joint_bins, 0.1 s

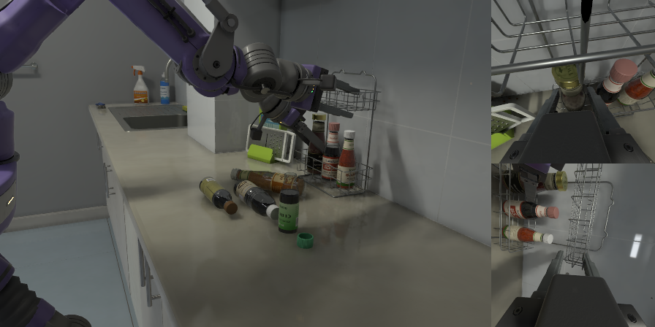R joints -17 35 124 41 11 -135, 694 77 210, 87 40 -28, 25 11 96, 37. L joints 2 39 128 -11 34 16, 688 229 79, 73 14 -67, 19 -98 0, 56. Torso joints 272. Camera 364 -688 303, 14 95 -27, 99 -15 1

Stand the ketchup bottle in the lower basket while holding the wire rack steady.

128 128 128 126 128 130 100 128 124 128 128 127 127 178 128
